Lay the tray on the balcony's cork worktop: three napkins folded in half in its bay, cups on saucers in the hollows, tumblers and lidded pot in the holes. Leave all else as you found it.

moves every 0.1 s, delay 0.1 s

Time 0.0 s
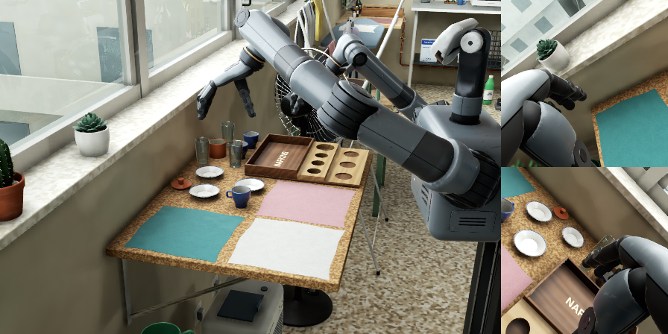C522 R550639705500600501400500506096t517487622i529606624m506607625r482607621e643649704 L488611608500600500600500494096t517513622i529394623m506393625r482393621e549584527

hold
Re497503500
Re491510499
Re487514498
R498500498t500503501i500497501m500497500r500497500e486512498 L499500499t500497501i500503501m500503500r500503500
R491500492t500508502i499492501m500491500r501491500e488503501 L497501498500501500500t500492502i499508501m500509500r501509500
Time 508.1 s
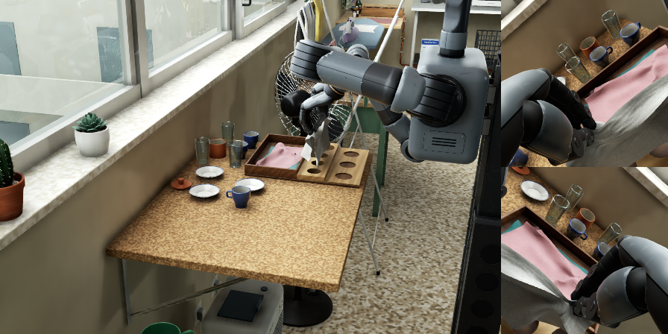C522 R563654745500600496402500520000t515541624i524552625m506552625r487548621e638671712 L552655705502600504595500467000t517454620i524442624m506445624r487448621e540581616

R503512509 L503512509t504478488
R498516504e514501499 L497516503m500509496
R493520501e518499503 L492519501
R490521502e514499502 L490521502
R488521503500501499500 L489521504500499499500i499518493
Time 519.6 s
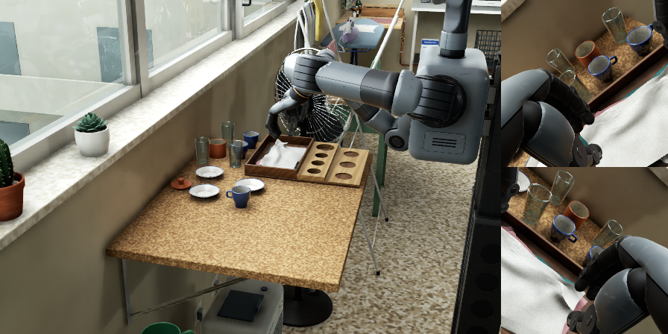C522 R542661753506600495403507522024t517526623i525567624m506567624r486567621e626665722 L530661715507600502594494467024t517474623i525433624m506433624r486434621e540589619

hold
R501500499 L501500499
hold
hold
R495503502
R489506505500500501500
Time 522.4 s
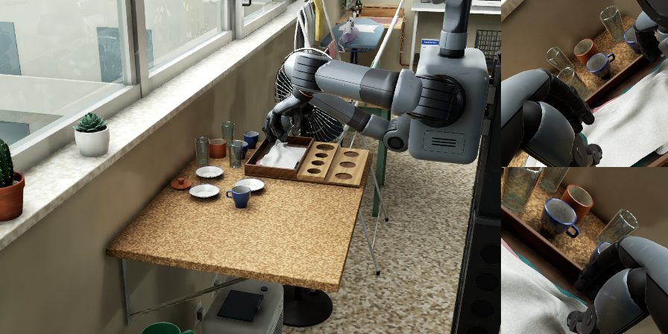C522 R525683760500600498402500521024t517526623i525567624m506567624r486567621e623666721 L531661714508600501594493467024t517474623i525433624m506433624r486434621e540589619

R500504500
R499504499
R499504499
R500504500
R500504500
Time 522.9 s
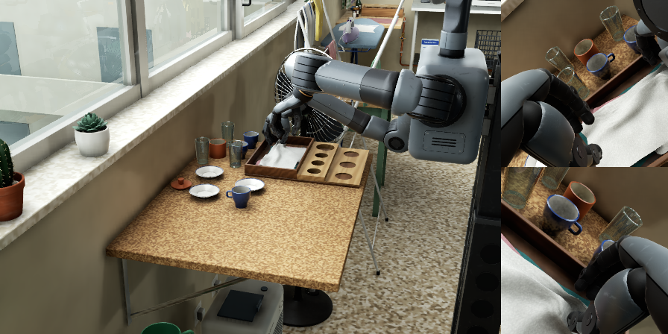C522 R524685760500600498402500521024t517526623i525567624m506567624r486567621e623666720 L531661714508600501594493467024t517474623i525433624m506433624r486434621e540589619

hold
hold
R500501500
Rm500501501
R500500500
hold
hold
Rm500501500
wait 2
Rm500499500r500499500
R501500500t500504500i500496500m500495500r500495500
R502500499
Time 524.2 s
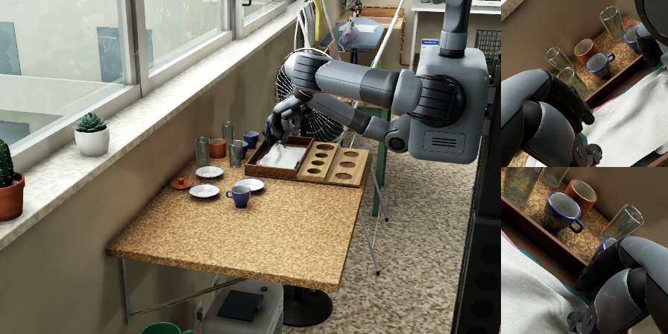C522 R525686760500600498402500521022t517527623i525566625m506565625r486565621e624666720 L531661714508600501594493467024t517474623i525433624m506433624r486434621e540589619

Ri500496500m500495500r500495500
R502500499t500503500i500495500m500495500r500495500
Rt500503500m500495500r500495500
Rt500503500i500495500m500495500r500495500
Rt500503500i500495500m500495500r500495500
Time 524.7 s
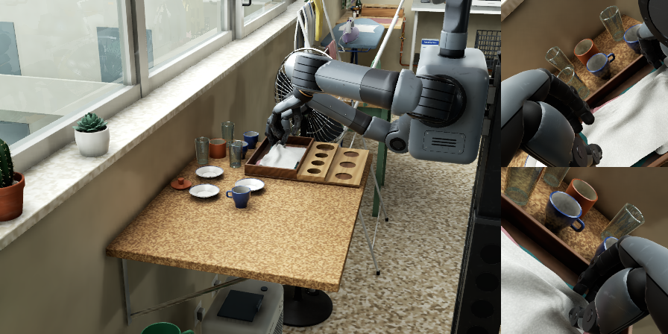C522 R525686760500600498402500521009t517532623i525559625m506557625r487557621e624666720 L531661714508600501594493467024t517474623i525433624m506433624r486434621e540589619

Rt500503500i500495500m500495500r500495500
Rt500504501i500495500m500494500r500495500
Ri500495500m500494500r500495500
Rt500504500i499495500m500495500r500495500
Rt500507499i499494499
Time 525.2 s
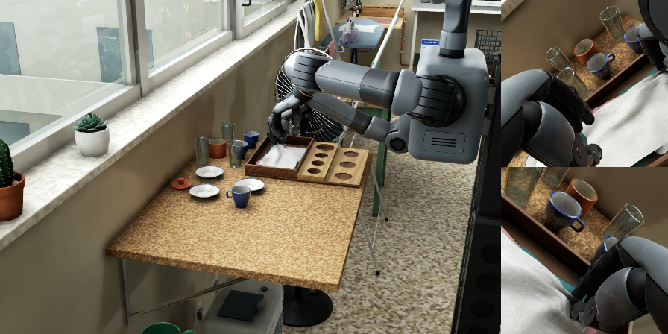C522 R525686760500600498402500521000t517535624i524554625m506550625r487551621e624666720 L531661714508600501594493467024t517474623i525433624m506433624r486434621e540589619

Rt500508499
Rt500506499i500496499m500497499r500499500
Rt501510497i500494498m500496498
Rt501514495i499491497m500494497
hold
hold
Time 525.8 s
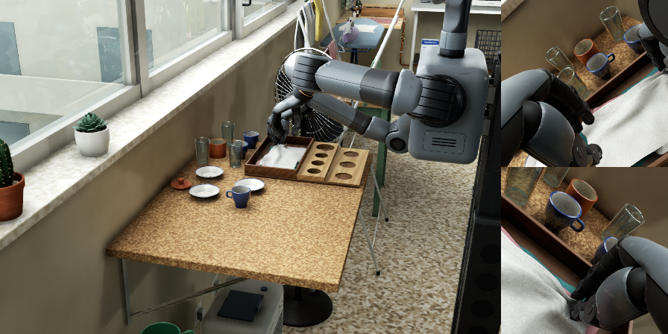C522 R525686760500600498402500521000t516535625i524551625m506550626r487548621e624666720 L531661714508600501594493467024t517474623i525433624m506433624r486434621e540589619

hold
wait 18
Rt503517495i499491497
Rt505527490i499486494m500491495
Rt506537482i498480490m500487492
hold
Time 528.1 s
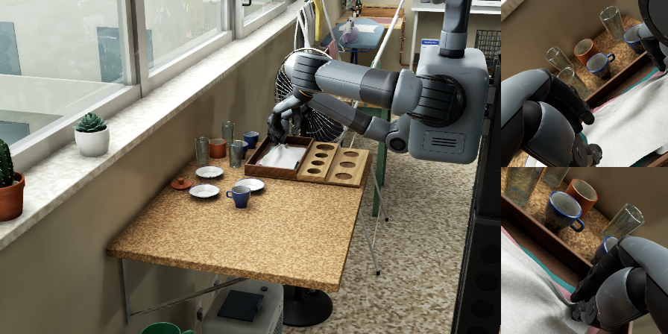C522 R525686760500600498402500521000t515536624i524550625m506550626r487548621e624666720 L531661714508600501594493467024t517474623i525433624m506433624r486434621e540589619

hold
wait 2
R500497500
R501494499
R501493499
R501493499
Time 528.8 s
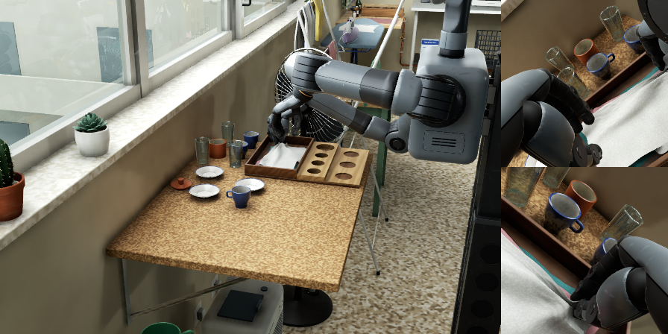C522 R525684760500600498402500521000t514538624i524550625m506550626r487548621e624666720 L531661714508600501594493467024t517474623i525433624m506433624r486434621e540589619

R500493499
R500494499
R500494499
R500493500
R500492500
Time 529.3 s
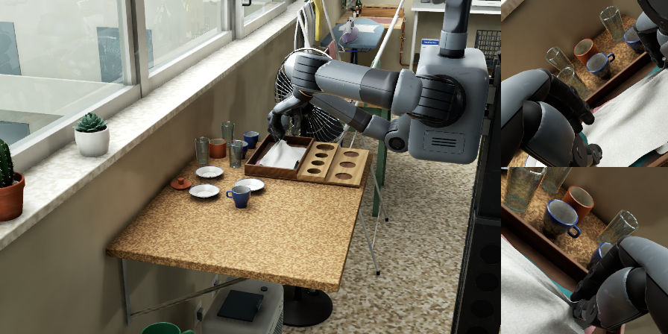C522 R526681759500600498402500521000t514538624i524550625m506550626r487548621e623666721 L531661714508600501594493467024t517474623i525433624m506433624r486434621e540589619

R500493499
hold
hold
hold
hold
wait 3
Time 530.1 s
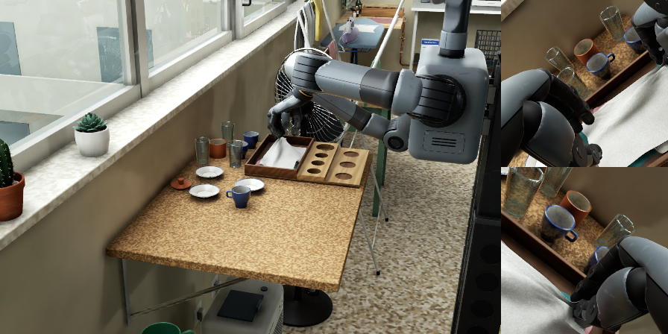C522 R526679759500600498402500521000t514538624i524550625m506550626r487548621e623665721 L531661714508600501594493467024t517474623i525433624m506433624r486434621e540589619

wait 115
R501496499 L502500494500500501500
R501492498 L504500488
R501487497 L505499482501501502500
R501484495 L506499477501501503500
R502482493 L507499475501501503500
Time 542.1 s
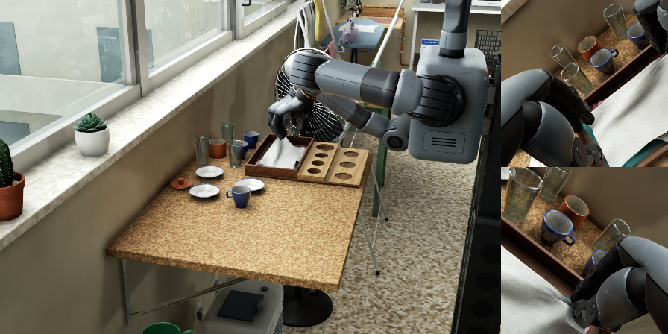C522 R526674758500600498402500521000t514538624i524550625m506550626r487548621e622665721 L533661707505600502594496466024t517474623i525433624m506433624r486434621e538586613

R502482492 L507500476501501503500
R502482492 L506500477501501503500
R503482491 L505500478501501503500
R503481489 L505501479501500503500
R503481486 L506502479501500503500
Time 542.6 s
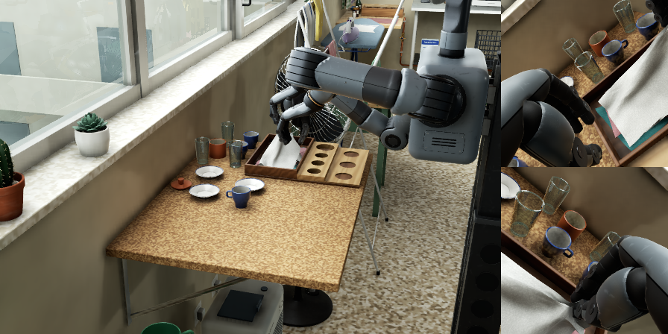C522 R527664753499600498402500521000t514538624i524550625m506550626r487548621e620664722 L536661695499600505594503465024t517474623i525433624m506433624r486434621e535582603

R503481484 L506502479501501502500
R503481483 L505502479501501502500
R503480483 L504502480501500503500
R503480482 L505502481501500503500
R504481482 L505502481501500503500
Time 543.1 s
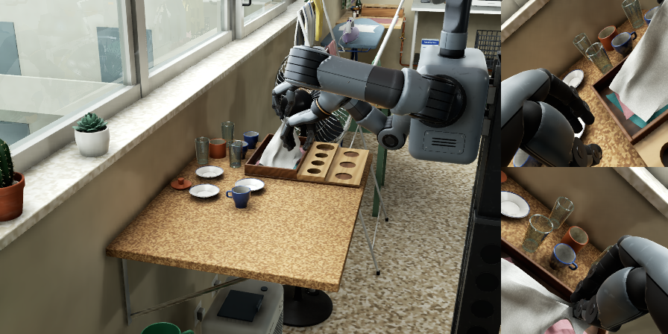C522 R529654744499600498402500521000t514538624i524550625m506550626r487548621e617664721 L539662684494599508593509464024t517474623i525433624m506433624r486434621e535580595

R504482482 L505502481501500502500
R503482481 L505502482501501502500
R502483481 L505503482501501502500
R502484481 L505502483501501502500
R503484481 L505501484501501502500
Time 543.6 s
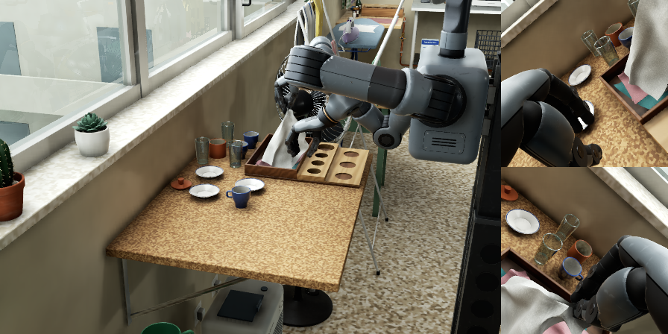C522 R531645734499600498402500521000t514538624i524550625m506550626r487548621e613663720 L542663674490599510592514463024t517474623i525433624m506433624r486434621e534578588

R503484481 L505502484500501503500
R503485481 L505502484500500502500
R502485480 L504501484501500502500
R502485479 L504501484501501502500
R501485479e496490517 L504502485501501502500
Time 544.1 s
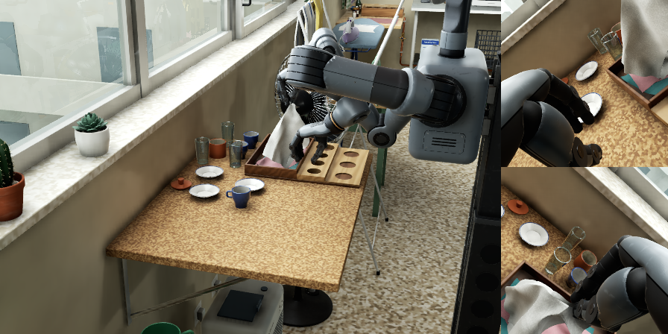C522 R532636723499600498402500521000t514538624i524550625m506550626r487548621e607661718 L544664666486598512591518462024t517474623i525433624m506433624r486434621e535577583

R501486480e503484534 L504502485501501502500
R503486481e503480536 L504501486500501502500
R503486481e500479531 L504501486500500502500
R502486480e497477527 L503501486500500502500
R501486480e495477522 L502501485501500502500
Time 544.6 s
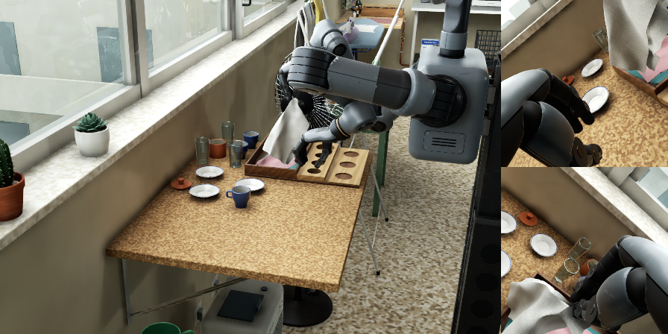C522 R534629712499600498402500521000t514538624i524550625m506550626r487548621e607650735 L546665658482597513589522461024t517474623i525433624m506433624r486434621e536577577

R500487482e494478518 L502501487
R500489484e494481514 L502501489500500501500
R501492489e495486509 L502500492500500501500
R501495493e496490505 L501500495
R500497496e498495503
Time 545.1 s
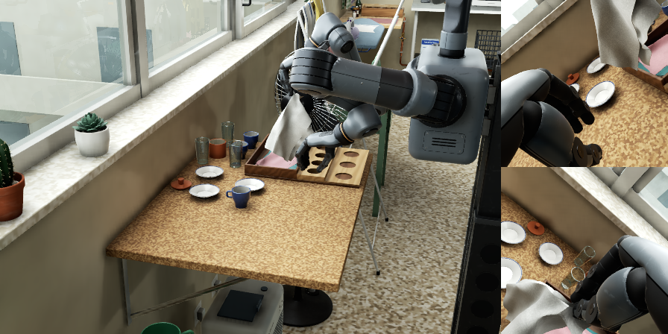C522 R534623705499600498402500521000t514538624i524550625m506550626r487548621e605642741 L547665653480597515589524461024t517474623i525433624m506433624r486434621e536577574

hold
hold
L500500500
hold
hold
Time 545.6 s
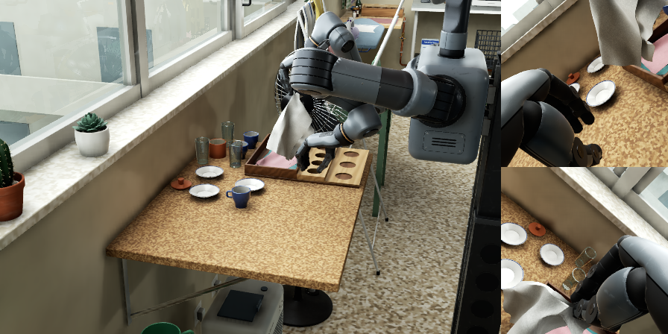C522 R534623704499600497402500521000t514538624i524550625m506550626r487548621e604641742 L547665652480597514589524461024t517474623i525433624m506433624r486434621e536577573

hold
hold
hold
hold
hold
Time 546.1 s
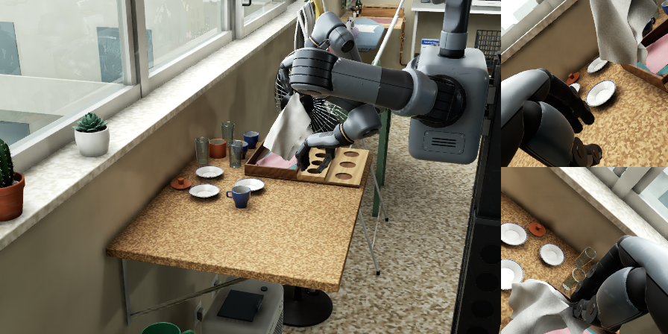C522 R534623704499600497402500521000t514538624i524550625m506550626r487548621e604641742 L547665652480597514589524461024t517474623i525433624m506433624r486434621e536577573

hold
hold
hold
hold
hold
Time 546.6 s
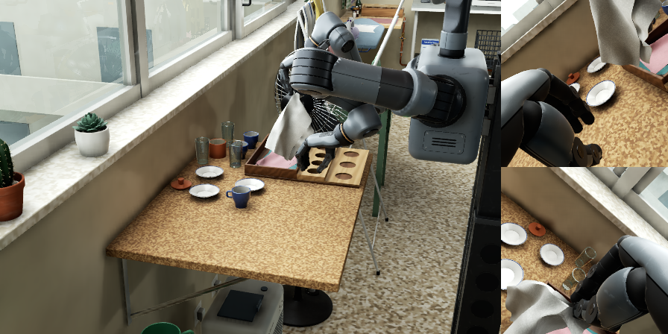C522 R534623704499600497402500521000t514538624i524550625m506550626r487548621e604641742 L547665652480597514589524461024t517474623i525433624m506433624r486434621e536577573

R501500500500501500500
hold
hold
hold
hold
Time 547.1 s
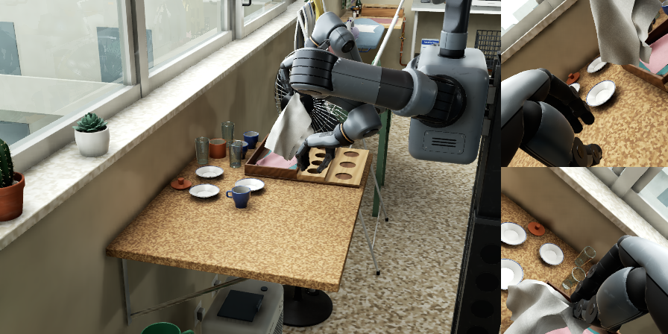C522 R534623704499600497402500522000t514538624i524550625m506550626r487548621e604641742 L547665652480597514589524461024t517474623i525433624m506433624r486434621e536577573

hold
hold
hold
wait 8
R501502502
R502504505e509497508
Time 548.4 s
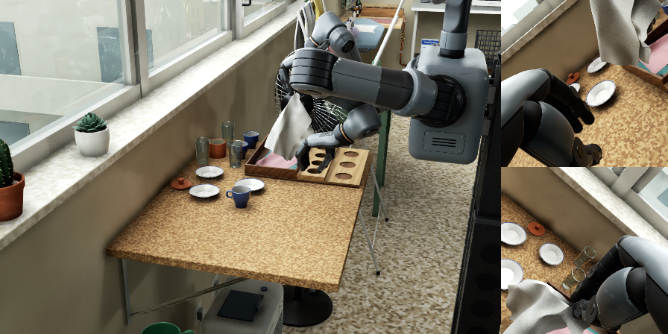C522 R534623704499600497402500522000t514538624i524550625m506550626r487548621e604641742 L547665652480597515589524461024t517474623i525433624m506433624r486434621e536577573

R503507507e516493514
R504510509e520492516
R505511509e521492516
R504512509e521491515
R502512507e520491513
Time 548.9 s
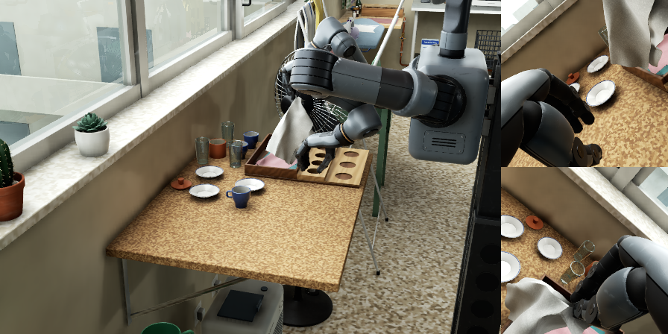C522 R536629709499600498402500522000t514538624i524550625m506550626r487548621e615637750 L547665652480597514589524461024t517474623i525433624m506433624r486434621e536577573

R502513506e517496507
R502513505e514502503
R502513506
R502513507
R502511508
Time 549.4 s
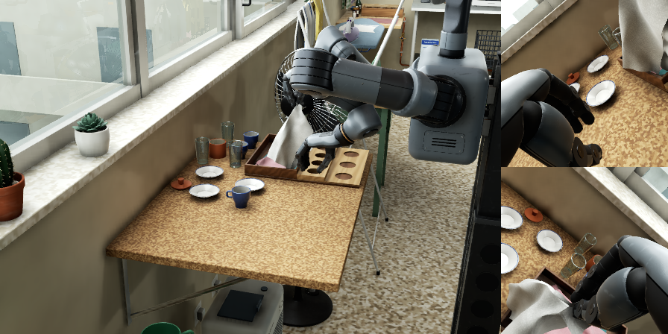C522 R537636712499600498402500522000t514538624i524550625m506550626r487548621e623638752 L547665652480597515589524461024t517474623i525433624m506433624r486434621e536577573

R502510510
R502509512
R502509512
R502508512
R502508512
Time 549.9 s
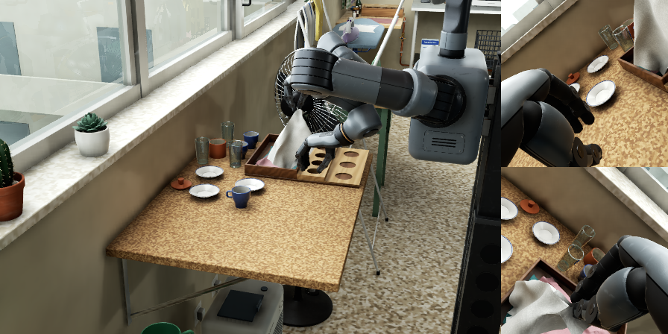C522 R537641718499600498402500522000t514538624i524550625m506550626r487548621e630639753 L547665652480597515589524461024t517474623i525433624m506433624r486434621e536577573

R501508513
R501508513e508508495
R501508512e507509494
R501508512
R501507512
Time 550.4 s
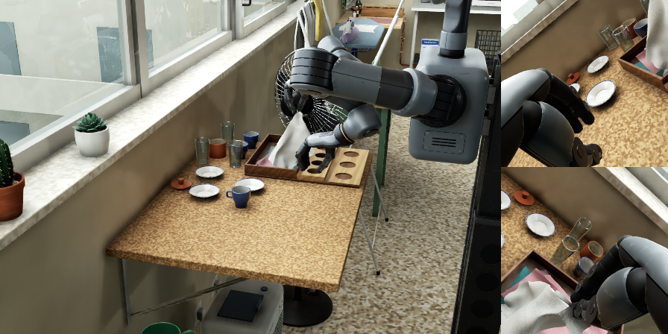C522 R538645725499600498402500522000t514538624i524550625m506550626r487548621e635642751 L547665652480597515589524461024t517474623i525433624m506433624r486434621e536577573

R501507511
R501506510
R500504508
R500502505
R500501502
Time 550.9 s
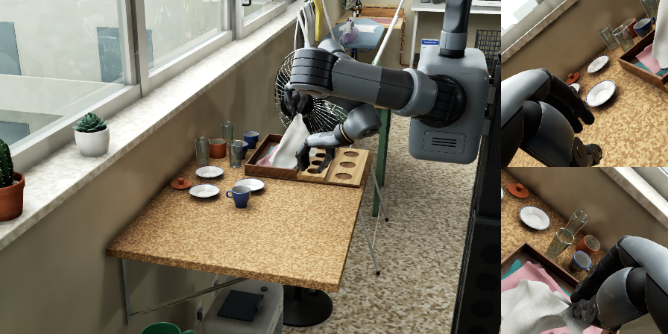C522 R538648730499600498402500522000t514538624i524550625m506550626r487548621e638643751 L547665652480597514589524461024t517474623i525433624m506433624r486434621e536577573

hold
R500500500
hold
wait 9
R498500500500499500500 L499499505
R496500501501497500500 L499498511499500499500
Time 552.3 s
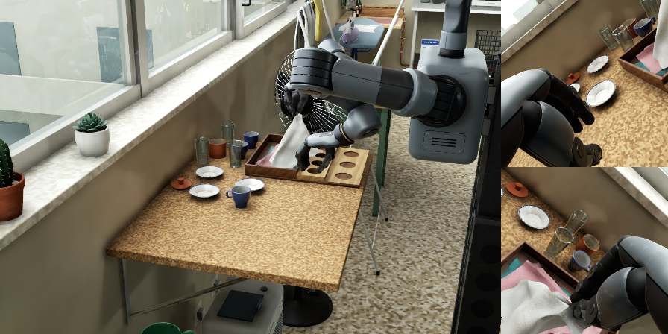C522 R538648730499600498402500521000t514538624i524550625m506550626r487548621e638642751 L547665653480597515589524461024t517474623i525433624m506433624r486434621e536577574

R493500503501496500500 L498498518498499498500
R492501505501495499500 L498497523498499497500
R491501506502494499500 L498497525499500497500
R491501507502493500500 L497497526499500497500
R492501506502493501500 L498496525499499497500
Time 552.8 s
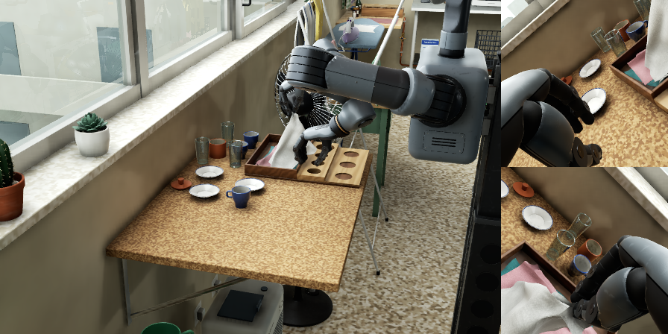C522 R533648733501600501401501511000t514538624i524550625m506550626r487548621e635641752 L545664665485598511590519462024t517474623i525433624m506433624r486434621e535577583

R493502506502494500500 L498496525498499497500
R493502507502494500500 L498496525499500497500
R493503508502494500500 L498497525499500496500
R493504509503495500500 L498497524499499496500
R494505509503495500500 L499497524498499497500
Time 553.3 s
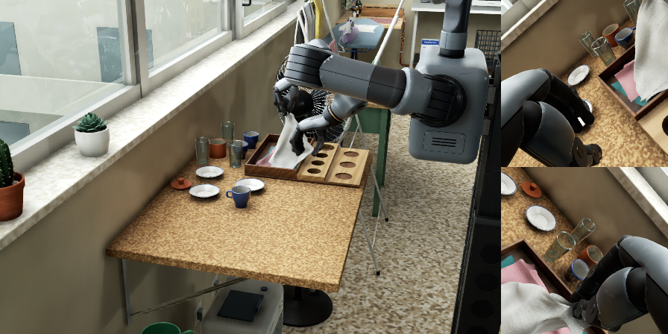C522 R530650736501600505400500501000t514538624i524550625m506550626r487548621e634639753 L545662677490599508592512462024t517474623i525433624m506433624r486434621e535578591

R495506511503495501500 L499496525498500497500
R495507512503495501500 L499496525499500497500
R496508513503495500500 L499497522499499497500
R497507511503496500500 L499497519499499497500
R498505508502497500500 L499498514
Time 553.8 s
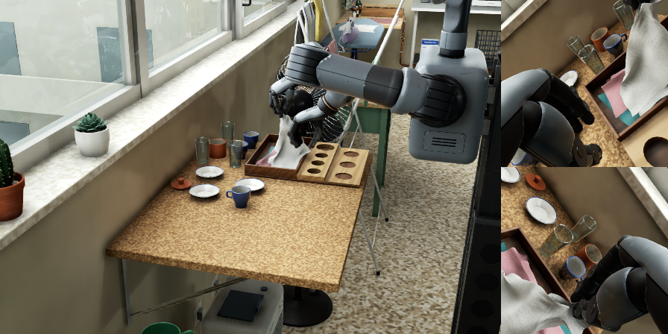C522 R527654744499599511400500491000t514539624i524550625m506550626r487548621e634638754 L544660691497600505593505464024t517474623i525433624m506433624r486434621e536581603

R498503505 L500499509500500499500
R499501502501499501500 L500499505
R500500500
R501500500500500500500
hold
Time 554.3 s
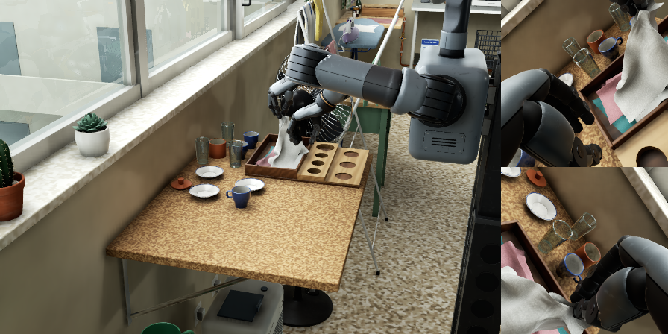C522 R526655745499599512401500489000t514539624i524550625m506550626r487548621e634638754 L544660693498600505593504464024t517474623i525433624m506433624r486434621e536581605

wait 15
R503499502500501500500
R506498504500503500500
R510496506500506500500
R514496508500508500500
R515496508500508500500
